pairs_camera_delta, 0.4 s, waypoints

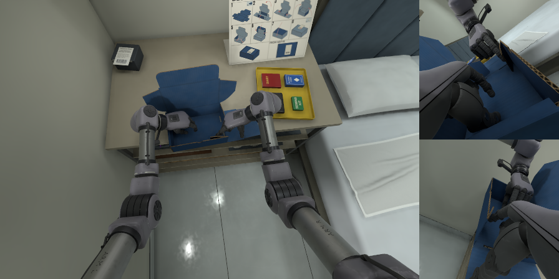R 85 -19 802, -14 53 84, -99 -5 -13, 73, tips 15 -13 123, 26 107 124, 5 44 74, -11 40 66, -27 37 60. L -88 -41 823, 32 25 91, -91 37 22, 15, tips 15 -26 124, 22 -69 126, 5 -43 74, -11 -40 66, -27 -38 59. Base. Head -9 69. Camera 1576, 0 -36 -93

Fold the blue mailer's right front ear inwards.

R: position x=+16 y=-12 z=+4 rotation rx=+3.0 ry=+1.3 rz=+3.5 grip=+1 thumb thumb_x=+0 thumb_y=+0 thumb_z=+0 index index_x=+0 index_y=+1 index_z=-1 middle middle_x=+0 middle_y=+0 middle_z=+0 little little_x=+0 little_y=+0 little_z=+0 | L: position x=+1 y=+8 z=+9 rotation rx=+0.0 ry=+0.4 rz=+0.0 grip=+20 thumb thumb_x=-5 thumb_y=+20 thumb_z=+1 index index_x=+0 index_y=-1 index_z=+0 middle middle_x=+0 middle_y=+0 middle_z=+0 ring ring_x=+0 ring_y=+0 ring_z=-1 little little_x=+0 little_y=+0 little_z=+0 | base forward=+0 left=+0 turn_left=+0.0 | head pan=+0.1 tilt=+0.0
